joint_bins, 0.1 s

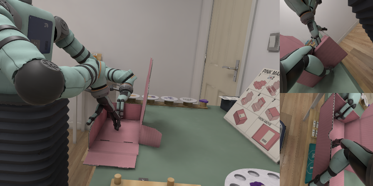R joints 54 45 -68 124 74 -104 68, 362 -109 828, -10 -40 -91, 66 66 -36, 81, tips 14 -22 97, 15 105 94, 3 102 97. L joints 37 42 -45 100 107 -64 -37, 407 62 817, 0 -26 -97, 2 97 -26, 7, tips 12 -30 104, 18 -49 104, 4 -49 104. Torso joints 250. Base. Camera 480 -812 1117, 1 98 -21, 100 1 8

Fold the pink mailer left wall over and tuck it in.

128 128 128 128 128 128 128 255 128 128 128 128 128 128 128 128 128 127 127 128 126 128 128 126 0 128 128 128 128 128 128 128 128 128 128 128 128 128
